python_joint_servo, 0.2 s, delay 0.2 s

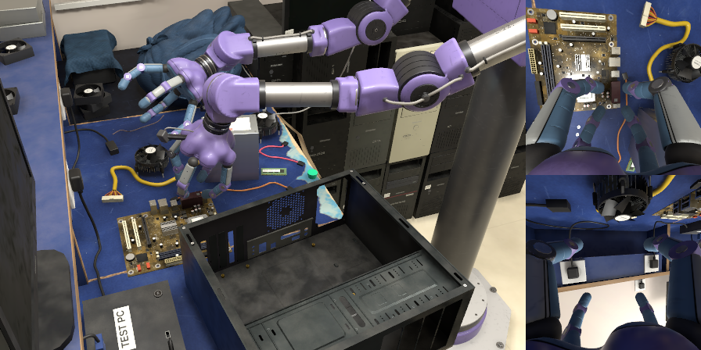R joints 41 -5 48 55 -35 -87, 929 -91 929, 84 43 -34, -8 71 70, 147, tips 0 -83 179, 83 0 179, 0 83 179, -83 0 179. L joints 52 -10 39 153 85 -53, 830 110 838, 32 -10 -94, 75 -57 32, 53, tips 0 36 179, 36 0 179, 0 -36 179, -36 0 179. Camera 845 1130 1681, -14 -76 -63, -98 17 0
right.servo_j([0.713, -0.080, 0.842, 0.966, -0.610, -1.523])
right.gripper.move(0.147)
right.move_thumb(0.000, -0.083, 0.179)
right.move_index(0.083, 0.000, 0.179)
right.move_middle(0.000, 0.083, 0.179)
right.move_ring(-0.083, 0.000, 0.179)
left.servo_j([0.902, -0.174, 0.678, 2.663, 1.478, -0.931])
left.gripper.move(0.053)
left.move_thumb(0.000, 0.036, 0.179)
left.move_index(0.036, 0.000, 0.179)
left.move_middle(0.000, -0.036, 0.179)
left.move_ring(-0.036, 0.000, 0.179)

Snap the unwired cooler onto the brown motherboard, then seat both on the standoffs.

right.servo_j([0.715, -0.079, 0.824, 0.940, -0.626, -1.549])
left.servo_j([0.918, -0.183, 0.621, 2.675, 1.427, -0.901])
left.move_thumb(0.000, 0.037, 0.179)
left.move_index(0.037, 0.000, 0.179)
left.move_ring(-0.037, 0.000, 0.179)
